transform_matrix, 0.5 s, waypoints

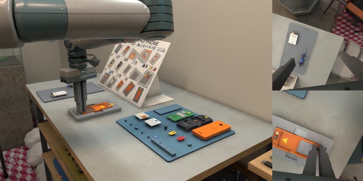R 446 -211 33, 0 0 -100, -98 21 0, 7. L 612 167 259, 0 0 -100, 0 100 0, 128. Base. Camera -183 -811 402, 82 47 -33, 50 -87 0
right matrix: -0.213 -0.977 -0.003 0.446 -0.977 0.213 -0.002 -0.211 0.003 0.002 -1.000 0.033; gripper: 0.007
left matrix: -1.000 -0.001 -0.002 0.612 -0.001 1.000 0.001 0.167 0.002 0.001 -1.000 0.259; gripper: 0.128
base: 0.000 0.000 0.000

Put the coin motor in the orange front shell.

right matrix: -0.213 -0.977 -0.002 0.446 -0.977 0.213 -0.002 -0.211 0.003 0.002 -1.000 0.032; gripper: 0.014
left matrix: -1.000 -0.001 -0.001 0.612 -0.001 1.000 0.001 0.167 0.001 0.001 -1.000 0.259
